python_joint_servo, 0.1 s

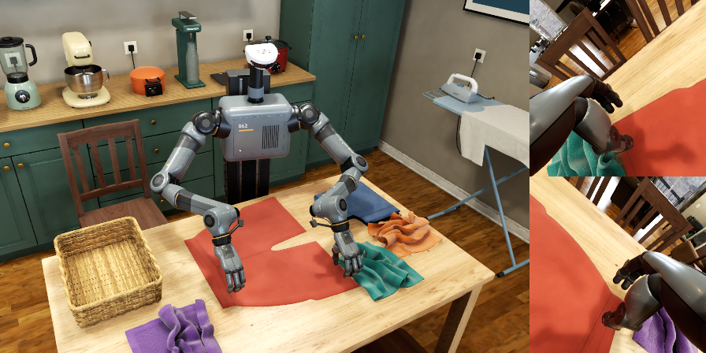R joints 29 43 -34 100 35 -66 29, 639 -197 827, 0 -1 -100, 97 24 0, 52, tips 17 13 124, 27 81 124, 6 81 124, -16 81 121. L joints 39 42 -47 95 23 -75 66, 659 188 829, 0 0 -100, -97 -25 0, 52, tips 17 -13 124, 27 -81 125, 6 -81 125, -16 -81 121. Torso joints 606. Base. Camera 1710 -383 1915, -82 22 -53, 23 97 3
right.servo_j([0.513, 0.753, -0.597, 1.745, 0.610, -1.143, 0.505])
right.gripper.move(0.052)
right.move_thumb(0.017, 0.013, 0.124)
right.move_index(0.027, 0.081, 0.124)
right.move_middle(0.006, 0.081, 0.124)
right.move_ring(-0.016, 0.081, 0.121)
left.servo_j([0.674, 0.739, -0.818, 1.666, 0.402, -1.313, 1.152])
left.gripper.move(0.052)
left.move_thumb(0.017, -0.013, 0.124)
left.move_index(0.027, -0.081, 0.125)
left.move_middle(0.006, -0.081, 0.125)
left.move_ring(-0.016, -0.081, 0.121)
torso.move(0.606)
base.move(0.000, 0.000, 0.000)

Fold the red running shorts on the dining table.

right.servo_j([0.496, 0.738, -0.614, 1.717, 0.585, -1.104, 0.504])
right.move_index(0.026, 0.081, 0.124)
left.servo_j([0.659, 0.729, -0.845, 1.634, 0.375, -1.267, 1.171])
left.move_index(0.026, -0.081, 0.125)
left.move_ring(-0.016, -0.082, 0.121)
